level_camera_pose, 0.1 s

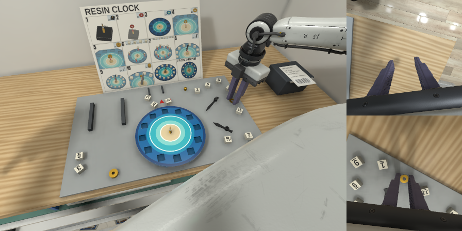R 228 460 440, 0 100 0, 55 0 -84, 20. L -498 353 127, 0 100 1, -82 0 -57, 50. Base. Head -32 52. Camera 481, 0 79 62, 100 0 0
R557615360500600500555500416020 L376588282500600501418500443050 B500500500 E500500

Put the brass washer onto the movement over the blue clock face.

R554611358500600500557500418015
